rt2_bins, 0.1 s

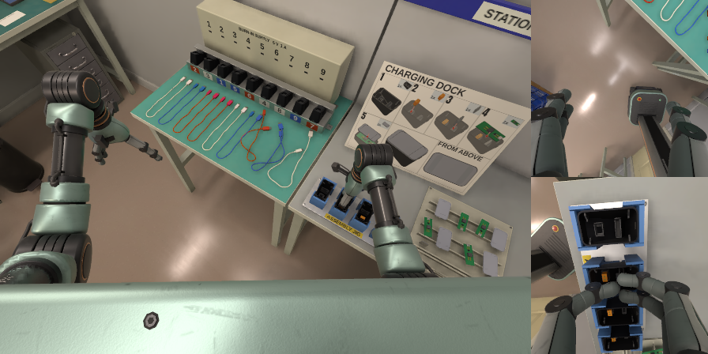R 456 -266 877, 1 0 -100, 82 -58 1, 0, tips 0 -9 130, 12 6 131, -12 7 130. L 506 361 1050, 0 0 -100, 0 -100 0, 126, tips 0 75 145, 12 -74 147, -12 -74 147. Base. Camera 118 0 1645, 47 -1 -88, -1 -100 0

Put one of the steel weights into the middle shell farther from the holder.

0 129 128 124 128 128 127 255 128 128 128 128 128 128 128 128 128 128 128 128 128 128 128 0 128 128 128 128 128 128 128 128 128 128 128 128
